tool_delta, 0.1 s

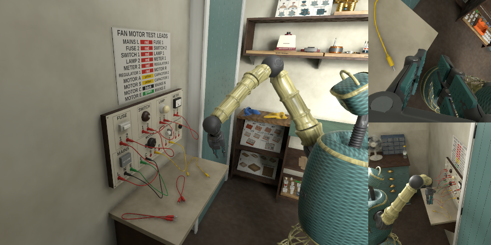R 208 559 1063, 31 85 43, 95 -25 -17, 24. Base. Camera 1500, 1 34 94, 100 -2 0

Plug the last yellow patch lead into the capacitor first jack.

R498505509493475540500 B500500500
